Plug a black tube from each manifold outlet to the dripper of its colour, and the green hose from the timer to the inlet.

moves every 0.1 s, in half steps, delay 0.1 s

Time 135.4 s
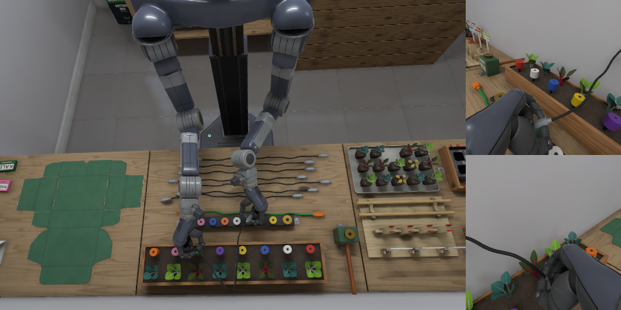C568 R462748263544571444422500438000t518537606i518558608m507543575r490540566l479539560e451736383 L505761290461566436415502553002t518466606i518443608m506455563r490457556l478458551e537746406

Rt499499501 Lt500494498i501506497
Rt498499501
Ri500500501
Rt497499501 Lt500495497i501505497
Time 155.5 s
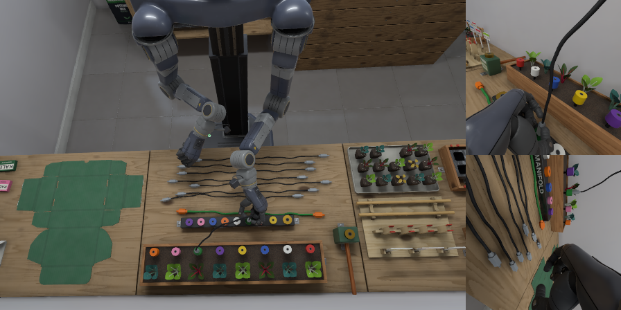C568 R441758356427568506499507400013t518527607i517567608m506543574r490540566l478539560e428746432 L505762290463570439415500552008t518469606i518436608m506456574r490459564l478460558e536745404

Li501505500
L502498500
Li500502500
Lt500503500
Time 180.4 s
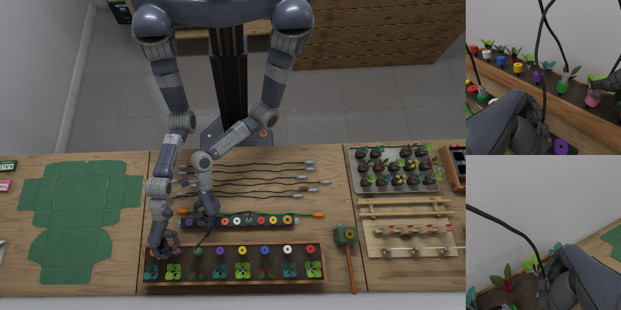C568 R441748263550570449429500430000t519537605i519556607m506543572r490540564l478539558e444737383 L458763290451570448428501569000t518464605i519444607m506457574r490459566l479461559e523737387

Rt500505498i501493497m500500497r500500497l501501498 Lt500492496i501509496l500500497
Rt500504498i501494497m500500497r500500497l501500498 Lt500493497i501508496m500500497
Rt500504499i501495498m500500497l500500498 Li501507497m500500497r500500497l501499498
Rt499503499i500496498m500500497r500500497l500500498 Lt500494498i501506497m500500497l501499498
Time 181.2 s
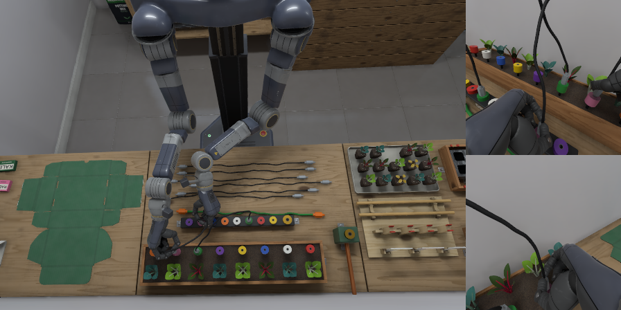C568 R441748263550570449429500430000t518536605i519555607m506544565r490541559l479540553e444737382 L458763290451570448428501569000t519463605i519444607m506457567r490459559l479460554e523737387

R502522504t499500501m500500503r500500502l500500502 L502522504i500503499m500499498r500499498
R504528502i500499500m500500503r500500503 L500528504l500499499
R506532500l501499502 L500532504502500500500i500504499r500498499
R506536500m500500502 L500536504t499495499i501505499m500499499l500499499
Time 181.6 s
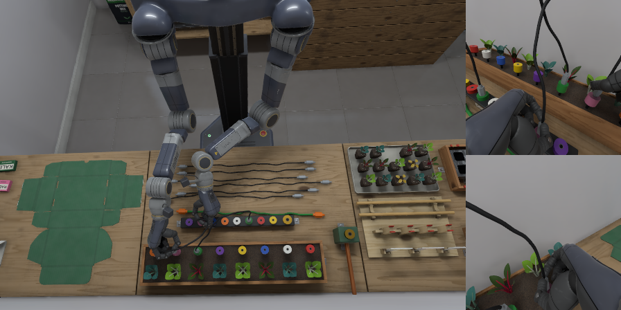C568 R441749263550570448429499430000t519536605i519555607m506544568r490541561l478540555e444737383 L458763290451569447428501569000t519464605i519444606m506456564r490459557l479459552e523736387

R504538502t499501500i500498500m500500501 L502538502t499494498i501506498
R502538502t499503500i501496500m500500499r500500498l500501499 L502538504t499492497i501507498
Rt499504499i501495499m500500497r500500497l500501498 Lr499500499
Rt499505499i501495499
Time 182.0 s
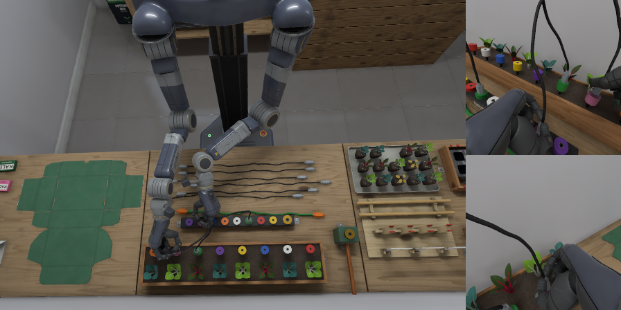C568 R442749262550569448429498430000t520536605i519555606m506544569r490541562l479540556e444737383 L458765290450568447428501569000t519463605i519444606m506455563r490457557l478458551e523737387

Ri500495499m500500497r500501497l500501498
Rt498505499m500500497l500501498
Rr500501498l500501498
hold
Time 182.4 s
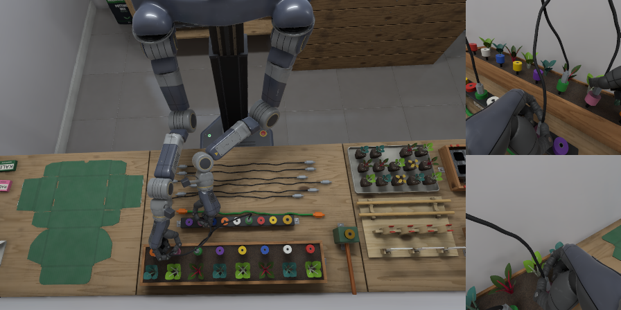C568 R442749262550569448429498430000t520536605i519555606m507544565r490542558l478541553e444737382 L458765290450568447428501569000t519463605i519444606m506455563r490457556l478458551e523737387

Rm500501498r500501498l500500499
R500538508
R500540510
hold
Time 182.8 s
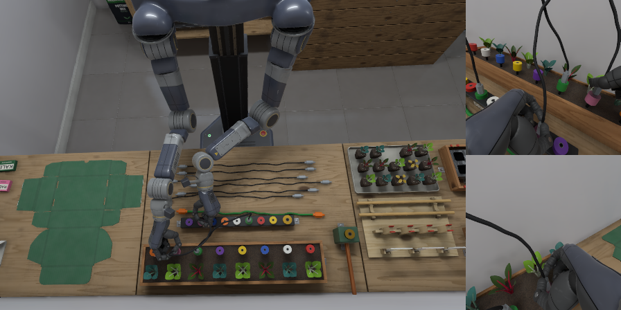C568 R442749262550569448429498430000t520536605i519555606m507545563r490543556l478542551e444737383 L458765290450568447428501569000t519463605i519444606m506455563r490457556l478458551e523737387

R502542510t498504499
R502542508
hold
hold
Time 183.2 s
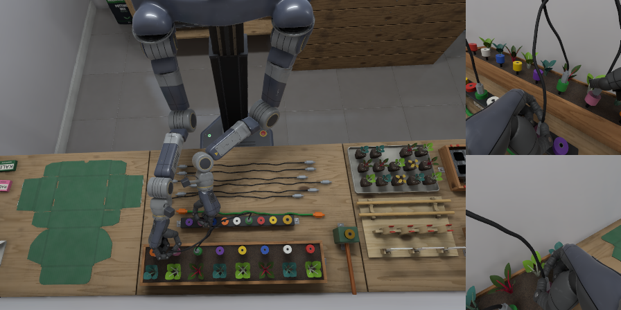C568 R442749263550569447428498430000t520536605i519555606m507545563r490543556l478541551e444737383 L458765290450568447428501569000t519463605i519444606m506455563r490457556l478458551e523737387

Rt498505499
hold
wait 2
R502544506
hold
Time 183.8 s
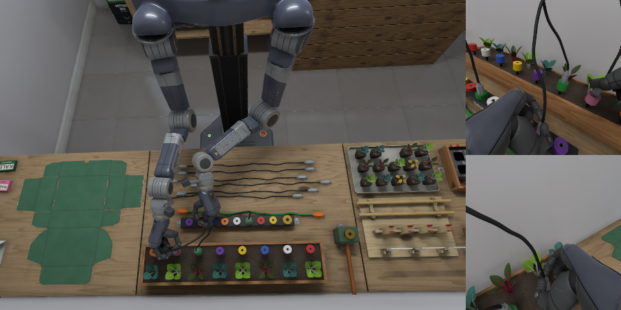C568 R442749263550569447428498430000t520536605i519555606m507545563r490543556l478541551e444737383 L458765290450568447428501569000t519463605i519444606m506455563r490457556l478458551e523737387

R504546508
R504548508
hold
Rt499506499i501494499
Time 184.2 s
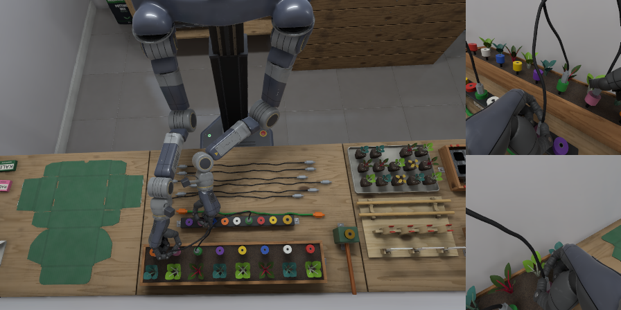C568 R442749263550569447428498430000t520536604i519555606m507545563r490543556l478541551e444737383 L458765290450568447428501569000t519463605i519444606m506455563r490457556l478458551e523737387

Lt499494498m500500499
Rt498506498
hold
R502542504
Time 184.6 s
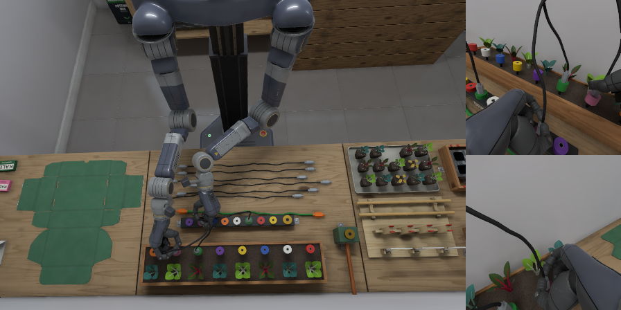C568 R442750263550569447428498430000t520537604i520555606m507545563r490543556l478541551e444738383 L458765290450568447428501569000t519463605i519444606m506455562r490457556l478458551e523737387

hold
R502544506
hold
hold
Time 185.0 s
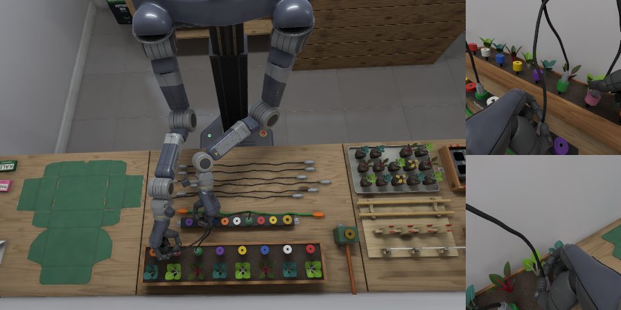C568 R442750263550569447428498430000t520537604i520555606m507545563r490543556l478541551e444737383 L458765290450568447428501569000t519463605i519444606m506455562r490457556l478458551e523737387

hold
hold
R502520504t498504499i500495499m500500501r500500501 L500514504t499495498i501505498m500500501r500500501
R502500504t497498501i499501501m500499505r500499504l501499503 L500500502t498501500i499499500m500501505r501502503l500500502
R502496504t497493502i498509502m500498508r500498508l501497505 L500498502t498507501i498492501m500503508r500501505l501503505
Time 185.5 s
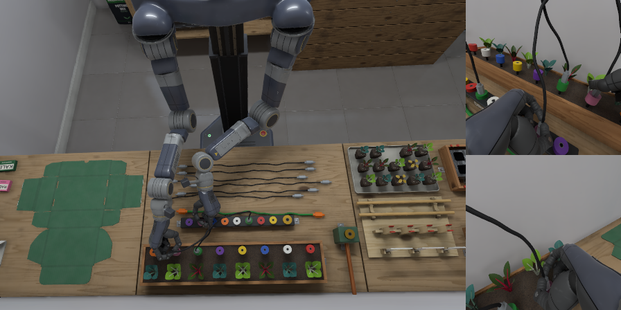C568 R442750263550571449429500430000t519536605i520555606m507544564r490543557l478541552e444737383 L458765290451570448428500569000t519463605i519444606m506455564r490458557l478458552e523737387

Rt498491503i498512502m500500506r500499506l501499504 Lt498510503i498489501m500501507r500501506l501502504
Rt499490503i498511501m500500506r500499503l500499502 L502498504t499511503i499489501r500501504l500501503
R502496504t499494501i499505500m500500505r500500502l500500502 L502494504t499506501i499495501m500499505r500500502l500500502
R502482502t499498499 L502480504t500501499i500499500r500500502
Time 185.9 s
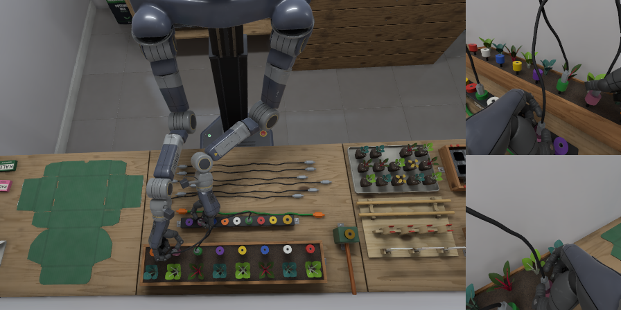C568 R442750263550571450429501430014t518527608i518567608m507544572r490541563l478539556e444737383 L458764290451570448428500569014t517473607i517433607m506457571r490459562l478460556e523737387

R500466502t500501499i500499500r500500502 L504466504i500501500r500500502l500500502
R494450510r500500502l500500502 L512448512r500500502
R484440522500500502500 L526440526r500500502l500500502
R469448546502498504500r500499501 L547450545l501500501
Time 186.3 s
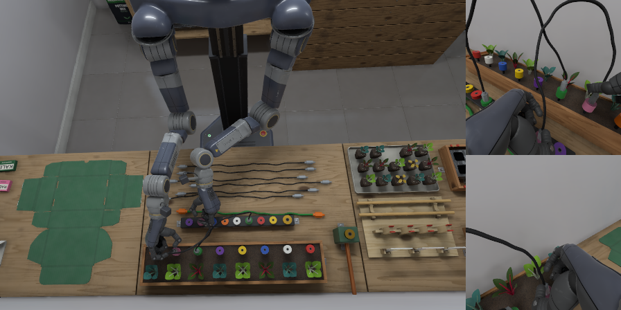C568 R440740265550571450429500430013t517527607i518567608m506543574r490541566l478539559e444736381 L461754293451570448428500569013t517473606i517433608m506456574r490459565l478460558e524738389

R457464569504496506500l501500501 L569466559502502498500r500501501
R465480586510492512500 L585484561504504496500l501501501
R483492590516488518500 L591494555504506494500
R497502586518486522500 L593500551508510486500
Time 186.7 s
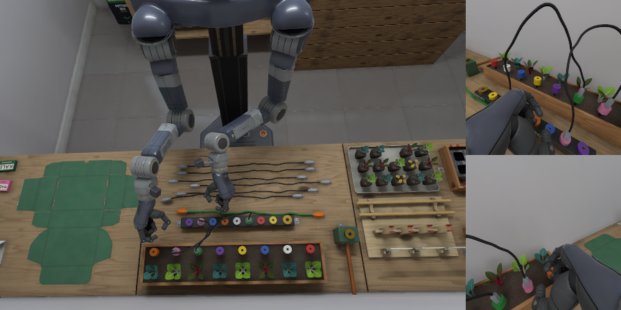C568 R433735280546577455432499427013t517527607i518566608m506543574r490540566l479539560e442739386 L475749304451572450429501571013t517473606i517433608m506456574r490460566l479461559e532743398

R503506582518484524500 L593504547510512478500
R507510574518484526500 L587506543512514474500
R507512568518484528500 L581506541514514470500
R507514564516484528500 L575506539514514468500
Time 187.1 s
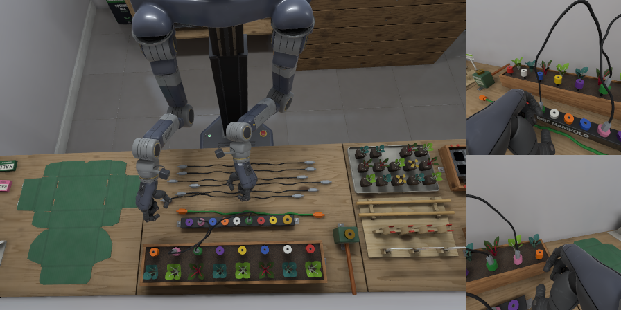C568 R433737297535589470440497420013t517527607i518566608m506543574r490540566l479539560e440742393 L496750314460583461437506577013t517473606i517433608m506456574r490460566l479461560e540747411

R505514560516486528500 L572506537514514468500
R507516556516486528500 L568506535514514470500
R507516554514484528500 L566506535514514470500
R505516552514484528500 L564506533514514468500
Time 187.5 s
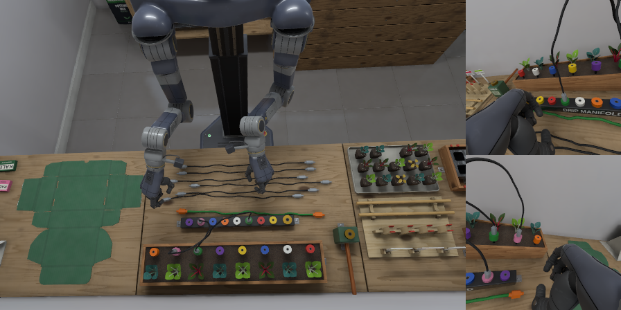C568 R433740310517597484451494413013t517527607i518566608m506543574r490540566l479539560e440744399 L512752322477594473447511584013t517473606i517433608m506456574r490460566l479461560e542747418

R505518550514486528500 L562506533514514468500
R505518548514486528500 L562506533514512468500
R507518546512486528500 L560506533514512468500
R507520544512486528500 L558506531514514468500
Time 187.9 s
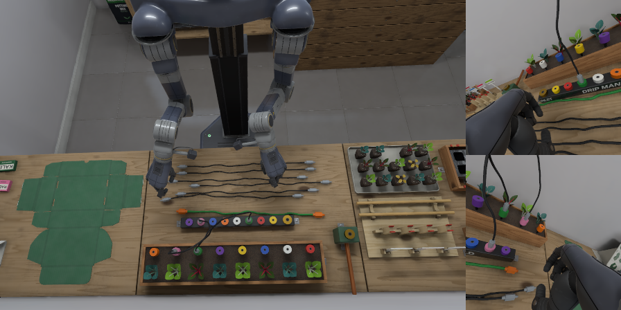C568 R434745323494600495463493407013t517527607i518566608m507543574r490540566l479539560e439746408 L528754331501599487460513591013t517473606i517433608m506456574r490460566l479461560e543748424

R505520544512486530500 L558508531514514468500
R505520544512486530500 L556508531512514468500
R507522544512486528500 L556508531512514468500
R507522542512486528500 L556506531514514470500
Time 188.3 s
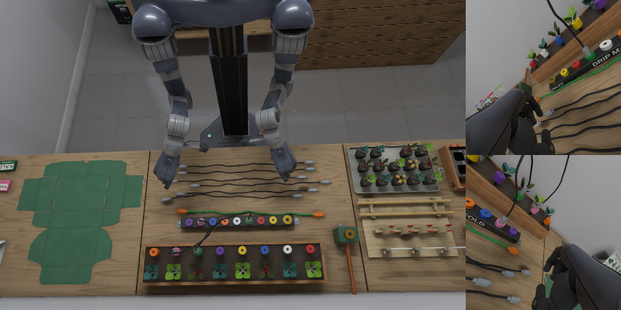C568 R434749332472596502475494403013t517527607i518566608m507543574r490540566l479539560e437747417 L542756337525597495473512596013t517473606i517433608m506456574r490460566l479461560e543747430

R505522542512486528500 L554508531514512470500
R505522540512486530500 L554510529514512468500
R505522540512486530500 L554508529512514468500
R505524540512486528500 L554508531512514468500
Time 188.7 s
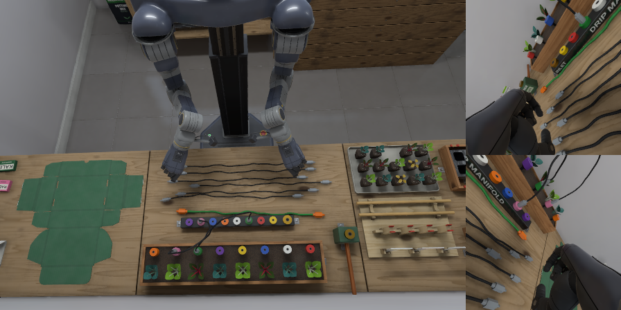C568 R435753340453588505485498401013t517527607i518566608m507543574r490540566l479539560e435748423 L553757343544590502483507598013t517473606i517433608m506456574r490460566l479461560e543746435

R505524538510486528500 L552510531512512468500
R506524536510486528500 L548508529512512470500
R504522532510486524500 L546508527512512474500
R504518528508488522500 L542508525510510476500
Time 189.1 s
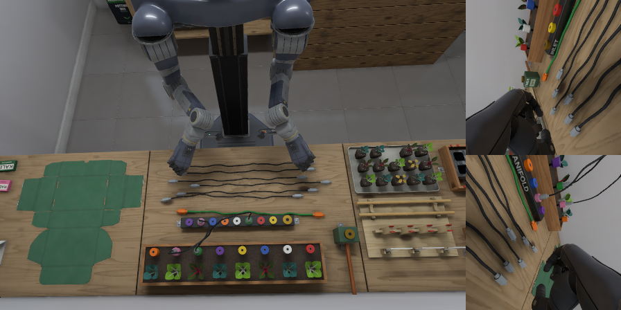C568 R435758348435576505496504400013t517527607i518566608m507543574r490540566l479539560e431747431 L565759349564577505493500600013t517473606i517433608m506456574r490460566l479461560e543744444

R504516524506492518500 L536508522508510478500
R502510516504496510500 L522504514506506486500
hold
hold
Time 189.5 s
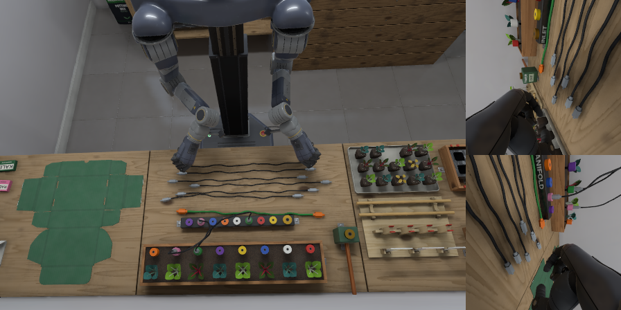C568 R435761352427568504501507400013t517527607i518566608m506543574r490540566l479539560e428746435 L572760353573568505498494600013t517473606i517433608m506456574r490460566l479461560e543742451

hold
R498500502500500500500
hold
L498500502
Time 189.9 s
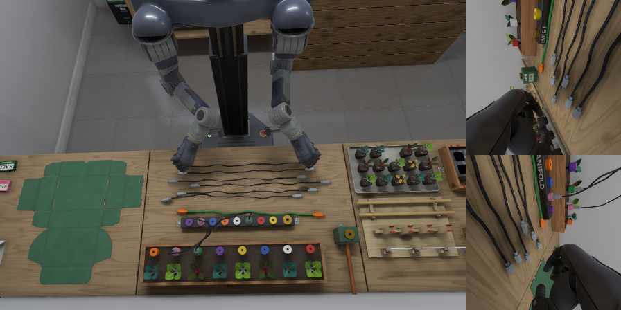C568 R435761352427568504501507400013t517527607i518566608m507543574r490540566l479539560e428746435 L572760353573568505498494600013t517473606i517433608m506456574r490460566l479461560e543742451

R500498502
hold
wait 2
R500520502 L500520504
R500542504 L500542504
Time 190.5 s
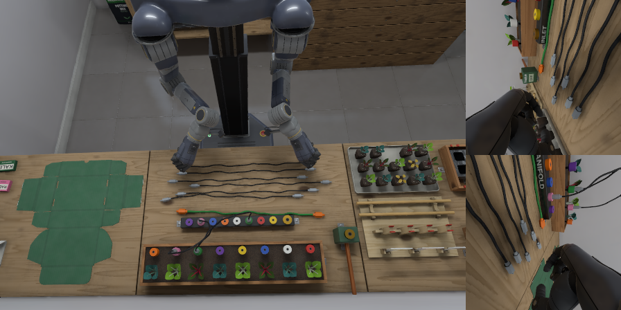C568 R435761352427568504501507400013t517527607i518566608m507543574r490540566l479539560e428746435 L571760353573568505498495600013t517473606i517433608m506456574r490460566l479461560e544742451

R500560506500502500500 L500558504
R500568506 L500564506498498500500
R500560504 L500558504
R500546504500502500500 L500546504
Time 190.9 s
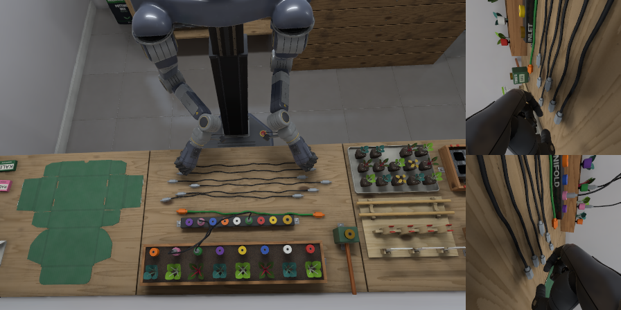C568 R435774353427568506500508400013t517527607i518566608m507543574r490540566l479539560e427745438 L571773353573568506497495600013t517473606i517433608m506456574r490460566l479461560e544741454

R500526512500506500500 L500526512500494502500
R502508520500510500500 L498510520500488502500
R502504524500514500500i500501500 L496504524500486500500
R502506524502514500500 L496504524502488500500
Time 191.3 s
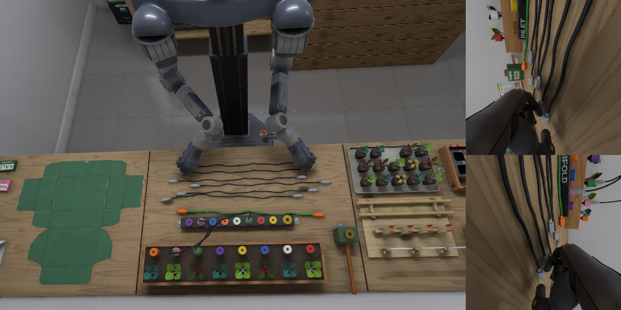C568 R436779355427568509494507400013t517527607i517567608m507543574r490540566l479539560e427745439 L571778356572569509492496600014t517473606i517432608m506456574r490460566l479461560e544740454

R502510516502508500500 L498510516502492500500
R502512506 L500512506
R500512502 L500512502
R500514500 L500514500
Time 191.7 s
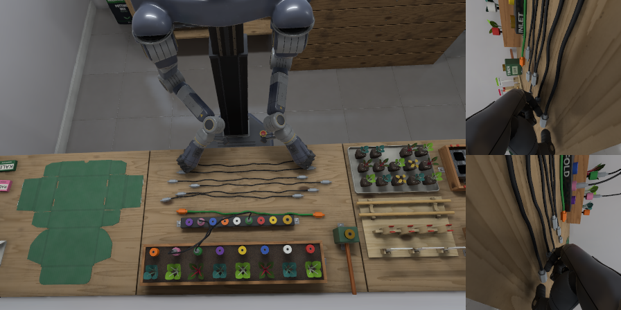C568 R436780358428568512489506401013t517527607i517566607m507543574r490540566l479539560e427745438 L571779359572569512487496599013t517473606i517434607m506456574r490460566l479461560e544740455

hold
hold
Li500499501
hold
Rt500504500i500497501 Lt500496500i500503501
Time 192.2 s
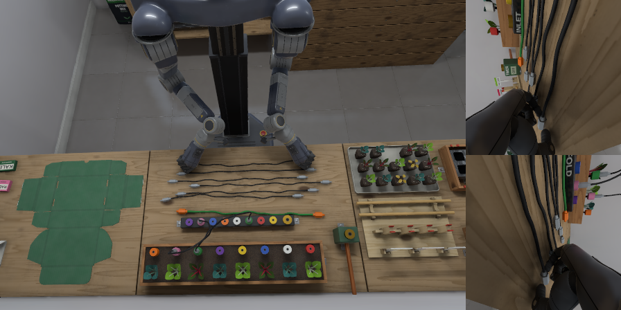C568 R436782358428568513489507401013t517527607i517566607m507543574r490540566l479539560e427745438 L571781359572569513487496599013t517473606i518434607m506456574r490460566l479461560e543740455

Rt500505500i500496501 Lt500495500i500504501
hold
Rt500503500i501495501 Lt500497500i500505500
Ri501495500 Li501505500
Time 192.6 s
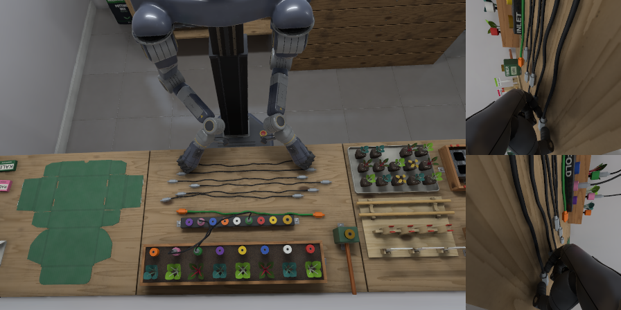C568 R436781358428568513489507401007t518532607i518564608m507543574r490540566l479539560e427745438 L571781358572569512487496599006t517468606i518437608m506456574r490460566l479461560e543740455

Rt500502500i501495500 Lt500498500i501505500
Rt500502500i501495500 Lt500498500i500502500
Rt501502498i501496498 Lt501497498i501505498m500500499l500500499
Rt502512493i503487493m500500497r500500498l500500498 Lt502487492i503513492m500500497r500500497l500500498
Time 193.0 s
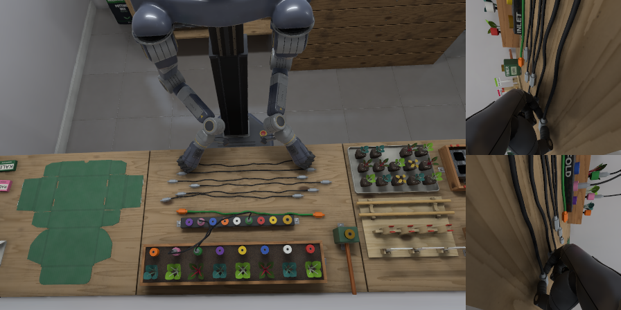C568 R436781358428568513489507401004t518533607i518561608m507543574r490540566l479539560e427745438 L571781358572569512487496599004t517467606i518439608m506456574r490460566l479461560e543740455

Rt503520486i505480486r500500497 Lt503479487i505521486l501500497
Rt503522486i504479486m500500497l501500497 Lt503478486i504521486m500500497r500500497
Rt502522486i503479487m500500497r500500497 Lm500500497r500500497l501499497
Rt502521487i504480488m500500497r500500497l501501497 Li504520488m500500497r500500497
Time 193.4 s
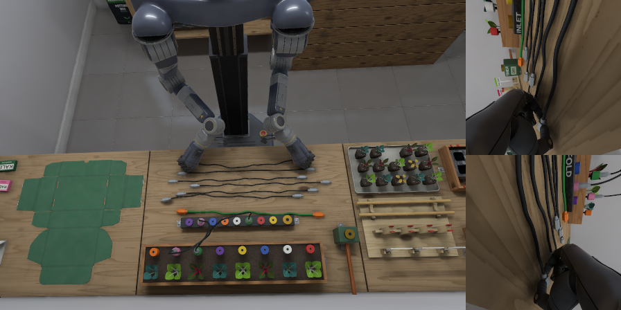C568 R436782358428568513489507401002t518534606i518560607m507543571r490540563l479539557e427745438 L571781358572569513487496599002t518466606i519441607m506456571r490460563l479461557e543740455

Rt502520487m500500497 Lt502480487m500500497r500500497l500500498
Rt502519488i504481489m500500497r500500497l500500498 Lt502481488i504519489m500500497r500500497l500500498
Rt501517489i503483490m500500497r500500497l500500498 Lt502483489i504517490m500500497l500500498
Rt501516490i503484491m500500497l500500498 Lt501484490i503516491m500500497r500499497l500499498
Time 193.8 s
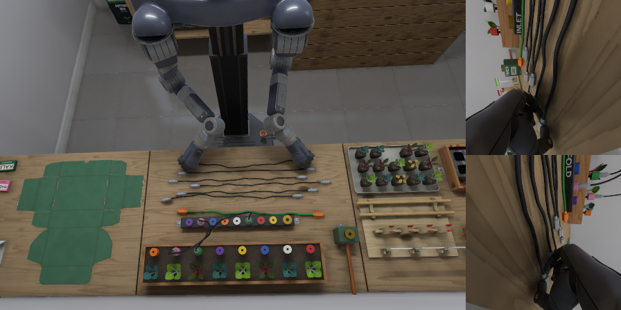C568 R436781358428568513489507401002t518535606i518559607m507543567r491540559l479540554e427745438 L571781358572569512487496599002t518465606i518441607m506456566r490460559l479461553e543740455

Rt501515491i503485492m500500497r499501498l500501498 Lt501486491i503515492m500500497l500499498
R498502502t501514491i503486492 L500502504t501487492i503514493
R500490502502500496500t501513492m500501498r500501499l500501499 L500490504500500504500i502513493m500499498r500499499l500499499
R500476502500500490500i503487493r500501499l500501499 L498476502500500510500t501488493
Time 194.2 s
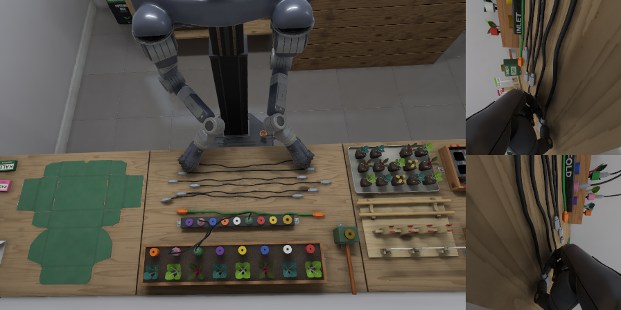C568 R436781358429569513489508401002t518535606i518559607m507544564r490541558l479541552e427745438 L570780359571570513487495599002t518466606i518441608m506456563r490459557l479459552e543740455

R502466500498502484500t501511493i502489494m500501499 L496468500498498516500t501490494i502510495r499499499l500499499
R504466500496502478500t500506496i500493497m500501499r500501499l500501499 L494466500498498522500t500495496i501506497r499499499l500499499
R506468500496502474500t500504498i498495498r500501499 L494466500498498526500t500496497i501504498
R506468500496502472500 L494466500496498530500r500498499
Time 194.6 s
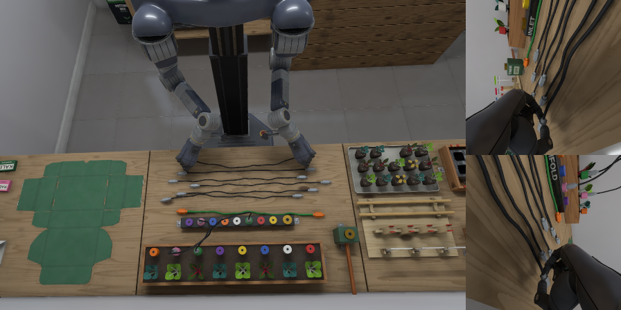C568 R437775358438578513489507401003t518534606i518559608m507545562r490542557l478542551e427744440 L569774358561578512487495599003t518466606i518441608m506455563r490458556l478458551e542740455

R506470500496502470500r499501499 L494470500496498530500
R506474500496502470500 L494474500496498528500r500499500
R506478500496502476500i501496498 L494478500496498524500
R504484502498502482500r500501500 L496482500498500520500
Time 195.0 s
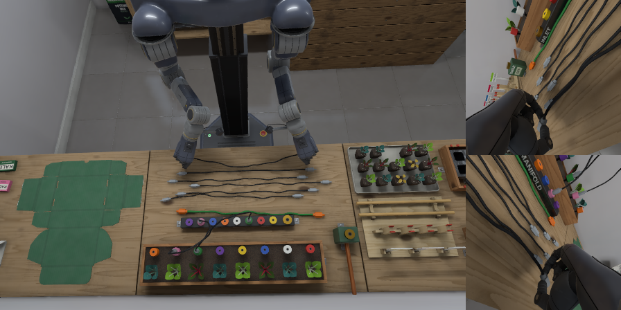C568 R440769357459590511489507401003t517534606i519559608m507545562r490542556l478542551e428744443 L567768358541591510486495599003t518466606i519441608m506455563r490457556l478458550e540741453

R502492502500500490500t501504498 L498490502
R500496500500500496500i500496498
Rt501506498i500495498
hold
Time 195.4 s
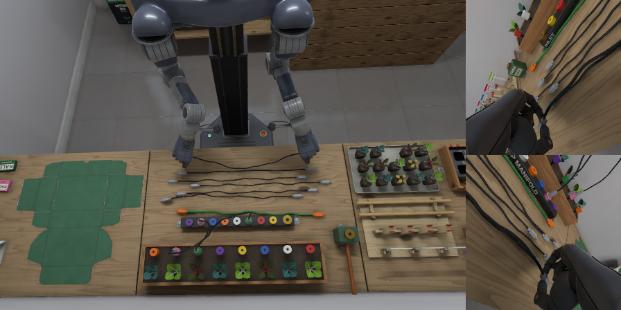C568 R440768357463592511489508401003t518534606i518559608m507545562r490543556l478542551e428743443 L567767358537593510487495599003t518466606i519441608m506455563r490457556l478458550e539741452

hold
R500500502
R498502502
hold
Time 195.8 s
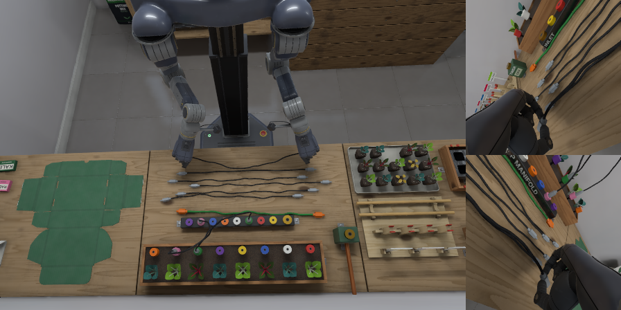C568 R440768357463592511489508401003t518534607i518559608m507545562r490543556l478542551e428743443 L567767358537593510487495599003t518466606i519441608m506455563r490457556l478458550e539741452

R498502502
hold
hold
Rt500505497
hold
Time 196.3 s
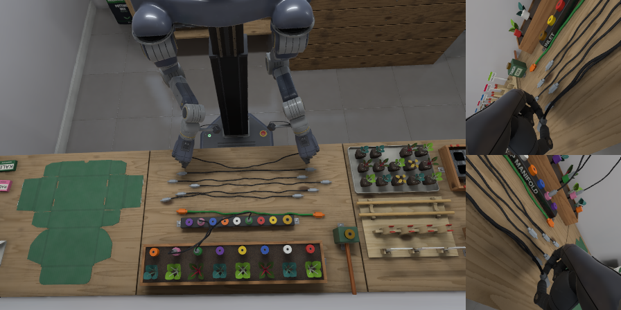C568 R440768357463592511489508401003t518534607i518559608m507545562r490543556l478542551e428743444 L567767358537592510487495599003t518466606i519441608m506455563r490457556l478458550e539741452

Lt500494498i501506498
R498496496498500494500 L492496496498500506500
R496494488496502486500 L476488488496498516500
R492492482492504476500 L460482481494498524500
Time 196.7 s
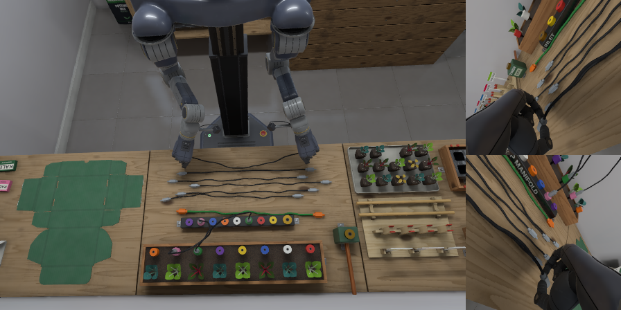C568 R440768357466594510489507401003t518534607i518559608m507545562r490543556l478542551e429743444 L565766357534594509487495599003t517466606i519441608m506455563r490457556l478458550e539742451

R490488474490504468500 L448478475492498530500
R490488472490504466500 L440474471490496534500
R490486470490506464500 L438474469490494536500t501495498i501505498
R490486468488508464500 L440474467490494536500t501496498
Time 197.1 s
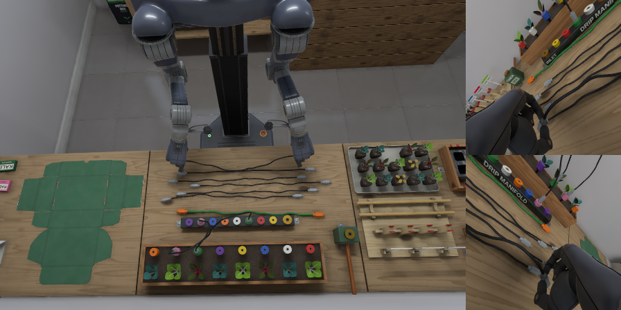C568 R439766350489599505487504401003t518534607i518559608m507545562r490543556l478542551e433744444 L553762351511599503485499599003t517466606i519441608m506455563r490457556l478458550e539744444

R490488468488508464500 L438474467490494536500l500500501
R490490468488510466500 L438476467490492534500i500504498
R490488468486512466500 L438476467488490534500m500500501r500500501
R490488466486514466500 L438474465488488534500
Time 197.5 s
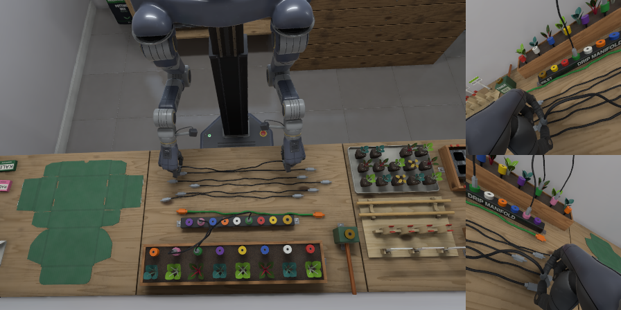C568 R438763342516599496480500402003t518534606i518559608m507545562r490543556l478542551e436745441 L538756343485599495480502598003t518467607i519442608m506455563r490457556l478458551e540746439

R490488466488516468500 L440474465488486532500l501501501
R490490466488518470500 L440476463488484530500m500500501
R492490464488522472500 L442476463488482530500r500501501
R493490462488524472500 L444476463490480528500
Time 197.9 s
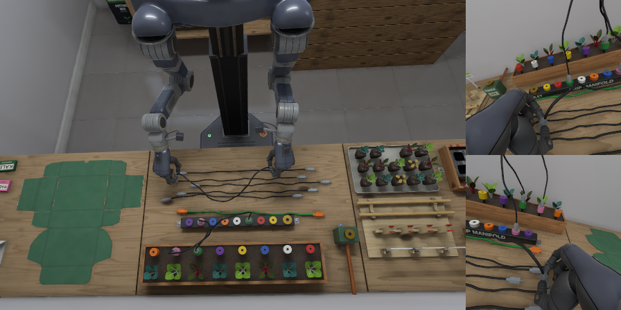C568 R436761334538591484467497405003t518534606i518559608m507545562r490543556l478542551e438746437 L524751334463591483468505595003t518467607i518442608m506455564r490457557l478459552e541746435

R495488462486526474500 L445476457490478526500
R499488460486528476500 L441478449490476526500
R503488456488528478500 L439476439488474524500
R507488452488528480500 L439476427490474522500
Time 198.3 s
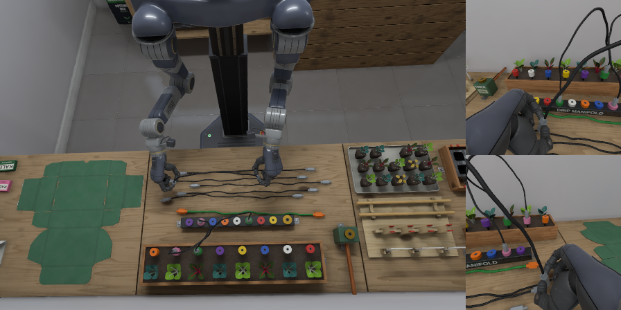C568 R436758324550580467449497414003t518534606i518559608m507545562r490543556l478542551e438746435 L511745323449581469452504588003t518467607i518442608m506455564r490458558l478459552e543747425

R511488452488528484500 L441478419492474520500
R515488452490526488500 L445478413492476516500
R519486454492522492500 L447478411492478512500t500495497i501505497r500499499
R521488456492522494500 L451480409494480508500t500494497m500500499l500499499
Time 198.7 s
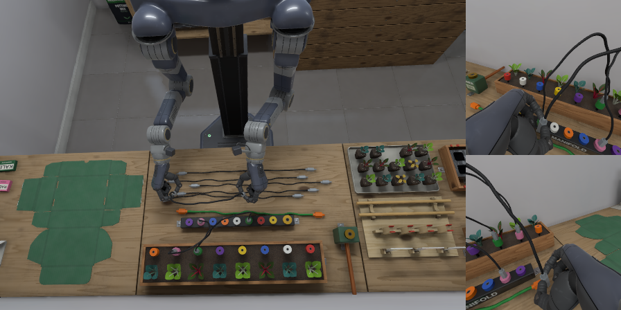C568 R439756312551571451432498426003t518534606i518559608m507545562r490543556l478542551e437747430 L497740304446571455437501578003t518467607i518442608m506455564r490458558l478459552e540746405

R523490456492520496500 L453484407494482506500t500493497i501506497
R525492454494520498500 L455490405494482506500t501491496i502508496r500500499
R527498454494520498500 L457496403496484506500t501490495i502510495
R527510454494518498500 L459506407496484504500
